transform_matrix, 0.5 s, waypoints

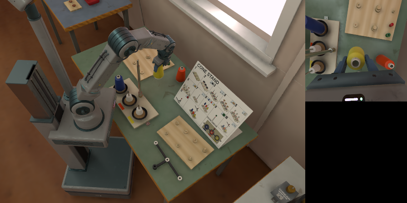R 423 355 193, -17 15 -97, 65 76 0, 54. Base. Camera 444 -636 1236, -4 58 -82, 100 6 0
matrix: -0.741 0.648 -0.174 0.423 0.630 0.762 0.153 0.355 0.232 0.003 -0.973 0.193; gripper: 0.054
base: 0.000 0.000 0.000

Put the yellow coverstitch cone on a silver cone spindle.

matrix: -0.742 0.648 -0.173 0.375 0.632 0.761 0.145 0.200 0.226 -0.002 -0.974 0.228; gripper: 0.044
